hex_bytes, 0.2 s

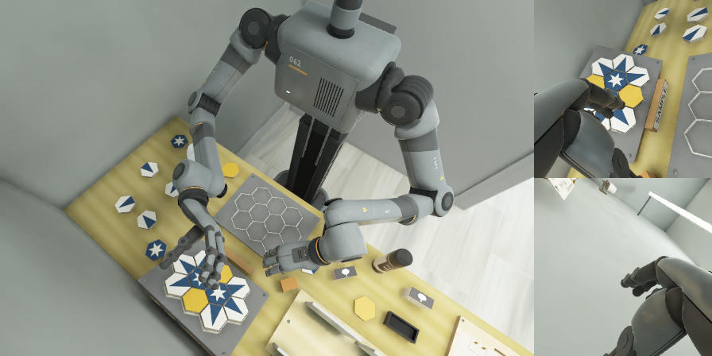R -134 510 64, -35 -3 -94, 88 -36 -31, 96, tips 17 -13 122, 29 106 123, 6 107 125, -18 107 121. L 81 733 130, 0 100 1, 99 0 13, 96, tips 17 13 122, 29 -106 123, 6 -107 125, -18 -107 121. Base. Camera 1845, 3 89 46, 100 -3 0

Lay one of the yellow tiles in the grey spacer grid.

8B54F0836B0A9E9A1E000800800800800800800800800800800800800800800800800800800000800800800800800800800800800800800800800800800
